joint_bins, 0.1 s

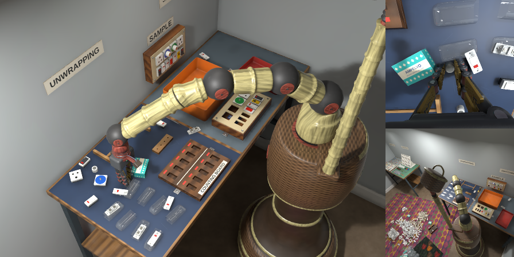R joints -23 56 21 47 0 57 43, 752 315 24, -1 0 -100, 34 94 0, 23. Torso joints 254. Base. Camera 248 1228 1474, 16 -64 -75, -97 -24 0

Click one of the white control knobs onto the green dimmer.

128 125 127 129 128 130 128 0 128 128 128 128
